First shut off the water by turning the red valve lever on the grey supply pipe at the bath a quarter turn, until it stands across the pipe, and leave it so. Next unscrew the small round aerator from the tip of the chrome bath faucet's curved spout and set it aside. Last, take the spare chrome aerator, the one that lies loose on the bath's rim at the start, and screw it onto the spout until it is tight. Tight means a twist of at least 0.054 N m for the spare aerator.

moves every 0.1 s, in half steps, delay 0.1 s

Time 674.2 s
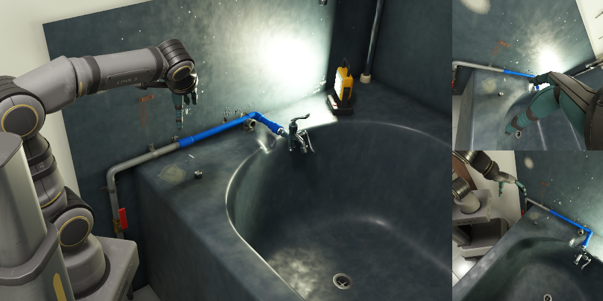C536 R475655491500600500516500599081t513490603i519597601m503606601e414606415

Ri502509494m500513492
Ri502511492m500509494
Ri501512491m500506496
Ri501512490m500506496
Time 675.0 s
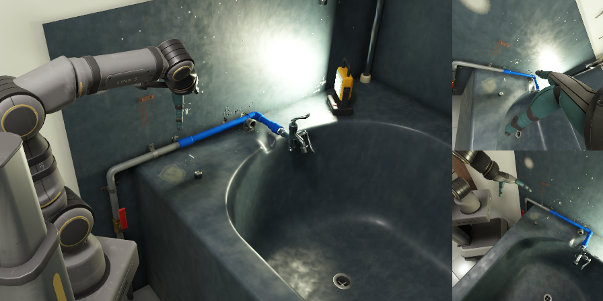C536 R475655491500600500516500599081t513489603i522618585m504628586e414606415

Rm500501500
hold
R496504500500498502500
R478524495500486506500
R457548490497474512500
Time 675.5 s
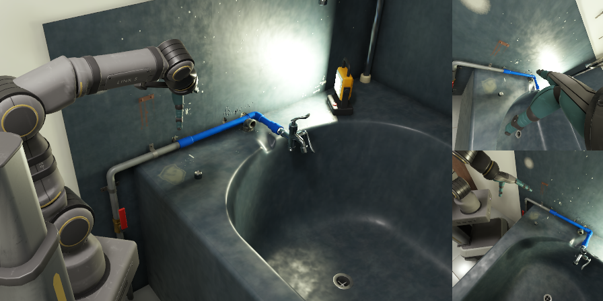C536 R475655491500600500516500599081t513489603i522620582m504629585e414606415

R431580482497458520500
R413602479495448526500
R401618479494444528500
R399626480492446528500
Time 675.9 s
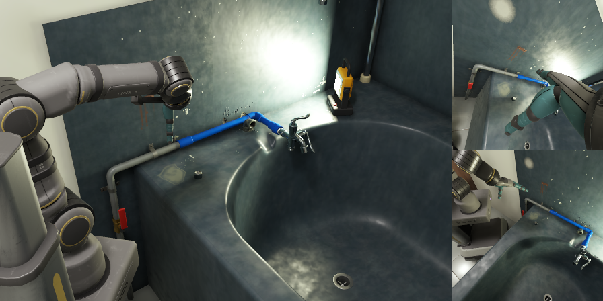C536 R466665489492600498497502600081t513489603i522620582m504629586e414606414

R403630485493452526500
R408634491491460524500
R416638499491470520500
R424642506489480515500
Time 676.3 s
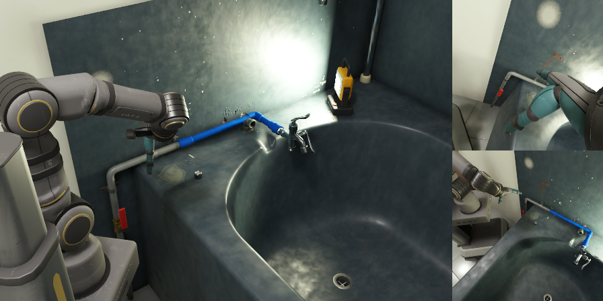C536 R449686486479597490469503595081t513489603i522621582m504629586e419606419

R435644516487494509500
R447646525486506501500
R460646536486522495500
R470644542485532489500i500501499
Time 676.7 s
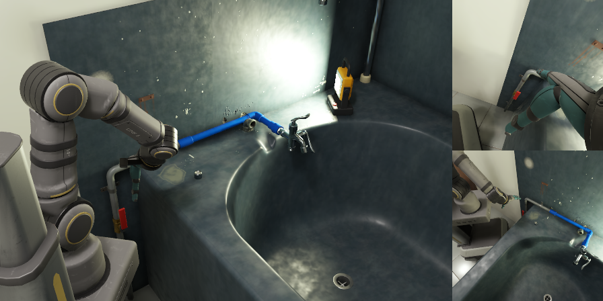C536 R439706487473595482461506592081t513489603i522621581m504629586e428607433

R477642547485538487500
R484634545485540485500
R488614539487536487500i500499500
R490586530491528489500
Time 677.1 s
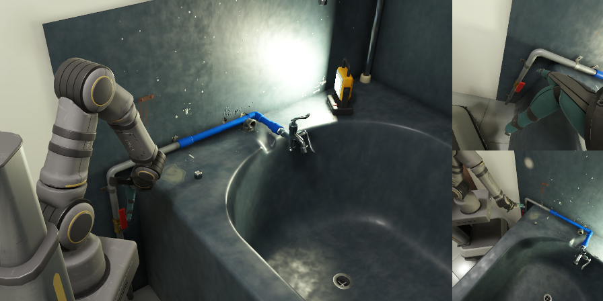C536 R433732495475594478480517596081t513489603i522622581m504629586e435614450

R495552520
R497524510498508496500
hold
hold
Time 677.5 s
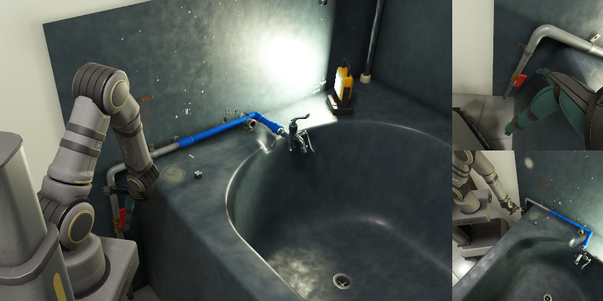C536 R432744498476594476492522597081t513489603i522620581m504629586e439621459

R502498502
hold
R500514504
R493540510
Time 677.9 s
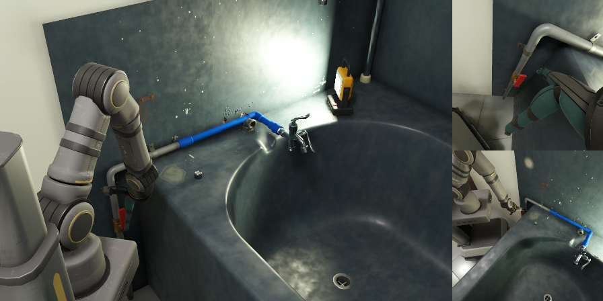C536 R432744498477594477493522597081t513489603i522620581m504629586e439621459

R485564511
R477578509498500502500
R470564496496500506500e509552547
R461536482491500510500
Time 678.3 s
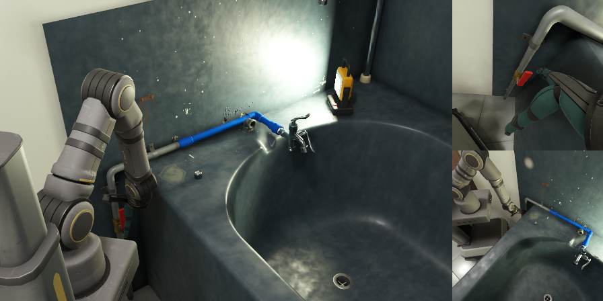C536 R430752500476594476493523597081t513489603i522620581m504629586e440627466

R457510472489500515500
R458496470487500517500
R456496468487500519500i505497504
R456498468485498519500i509494508
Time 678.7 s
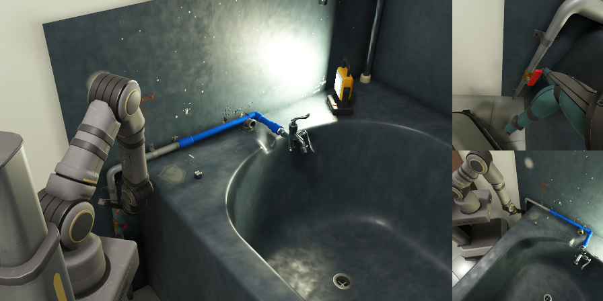C536 R423756496468590471492528596081t513489603i518623577m504629586e442631468

R458502468485498521500i513494508
R460504470485496521500i514493508
R463506472485496521500i513489510
R465506474485496519500i508486513
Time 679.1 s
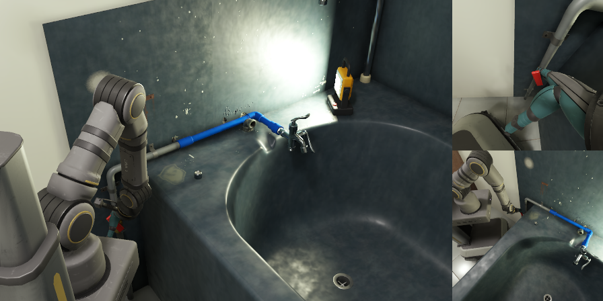C536 R417756492458584465489534594081t513489603i527623578m504629586e444632468

R469508476485496519500i501488512m500502497
R471510474485496519500i491491509m501504493
R473514475485496521500i485494506m502505491
R473518475483496521500i485497502m504505491
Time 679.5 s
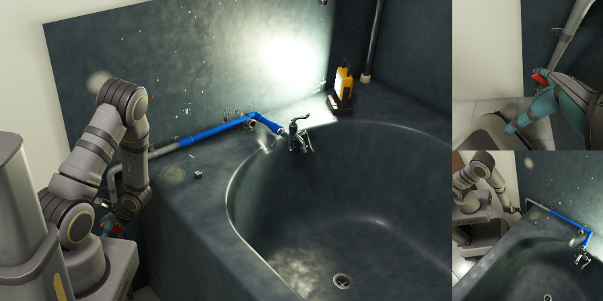C536 R412756490450576459485539591081t513489603i528617585m502633580e445635470

R477522475483496521500i485500499m504504492
R479526475481498521500i485501497m503502496
R483530477481498521500i488502497m501499502
R485536479479500519500i494500500m497495509
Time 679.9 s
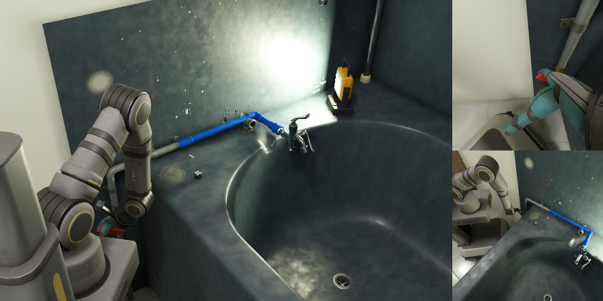C536 R408759487442567454479542588081t513489603i517622579m507638571e446640473

R489544481481500515500i501497504m493489516
R495550486i507493509m489486519
R499554490488502505500i512491510m485485518
R502554492i513492507m484484517
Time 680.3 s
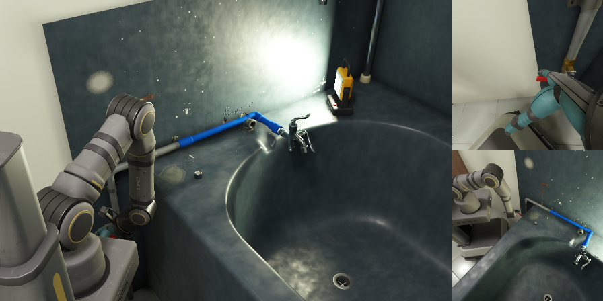C536 R406764485438560449474545585081t513489603i520619583m509634579e447648476

R504544492i503500499m484483516
R507530490492504500500i497505495m485482515
Ri494506494
R507512488m485488511
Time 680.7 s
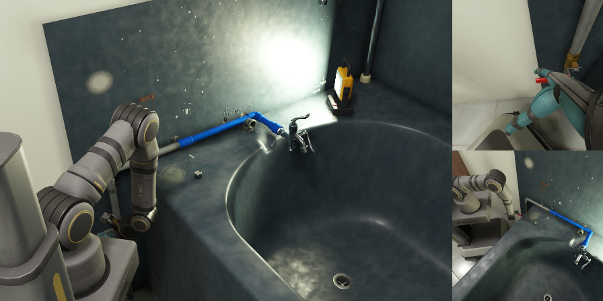C536 R406769486437560450472544586081t513489603i525618584m510626588e449654478

R509494486m484493507
R513468485m484493508
R515434483m484494507
R519402483m484494506
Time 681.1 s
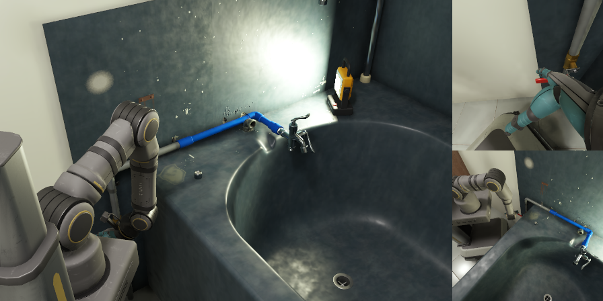C536 R407767485438559449473545585081t513489603i523620581m507628587e449653477

R519394485m484495504
R515404489m491501497
R508432494m505506494
R504462496m511507493
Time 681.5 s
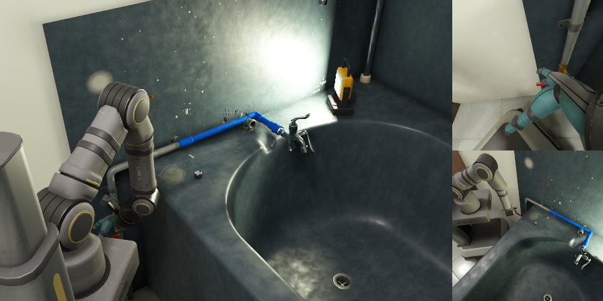C536 R409751483437558448475547584081t513489603i523620581m491623591e445638472

Rm511506494
hold
hold
hold
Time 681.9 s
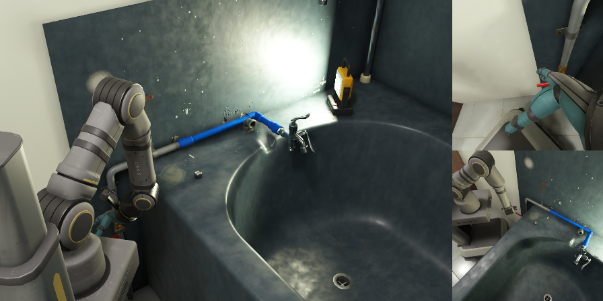C536 R410748483437557448475548584081t513489603i523620581m503627588e444634470

Ri499499502m501500500
Ri496492509m500481513
Ri493480517m500438514
Ri492476517m501415486
Ri494476514m502432461
Rm502468460
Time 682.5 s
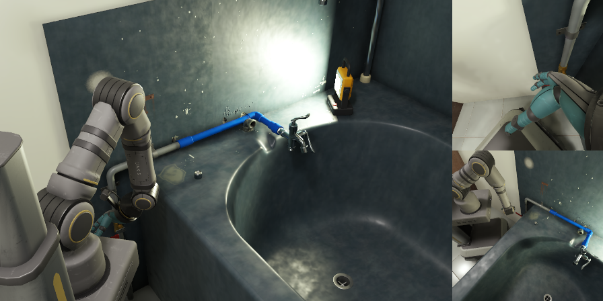C536 R409748483437557448475548584081t513489603i518608593m503587606e444634470

hold
Rm500499493
hold
hold
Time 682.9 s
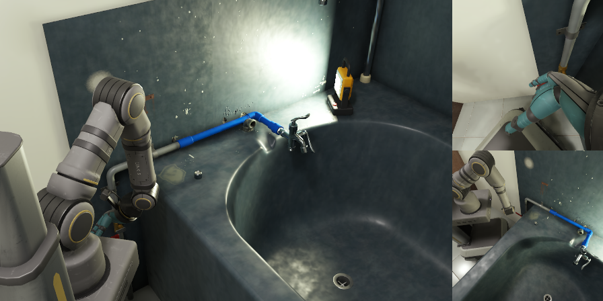C536 R409748483437557448475548584061t513490603i513589604m505537564e444634470

R517478515505494490500t500509501i500491501
R535452528509488480500t500514501i500485501
R558420547516480469500t500515501i500484501
R573398560518474459500t500512500i500486500
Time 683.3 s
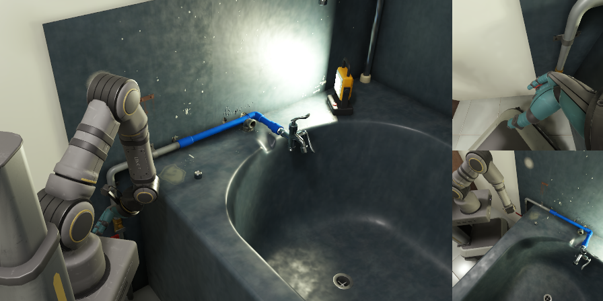C536 R413744485442562447474547584045t513500604i513578605m505537562e442631468

R582384569523472453500t500513500i500486500
R588376573523470451500t500514500i500489500
R590376573525470449500t500510499i500492499m500500499
R592380575525470447500t500499500i500499500m501500500
